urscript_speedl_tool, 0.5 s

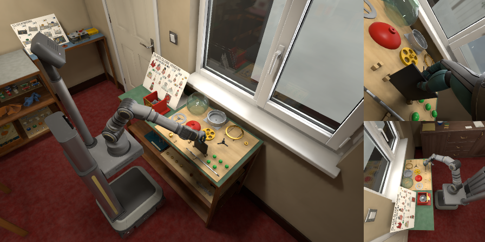R 119 1010 759, 17 98 -5, 72 -9 69, 0, tips 12 34 105, 20 46 105, 4 46 106. Base. Camera 1920, 0 74 68, 100 0 0

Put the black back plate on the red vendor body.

speedl(in_tool([-0.006, 0.003, -0.042, 0.00, 0.00, 0.00]), a=5)
rq_move(255)
set_thumb([0.000, 0.000, 0.000])
set_index([0.000, 0.000, 0.000])
set_middle([0.000, 0.000, 0.000])
set_base([0.000, 0.000, 0.000])
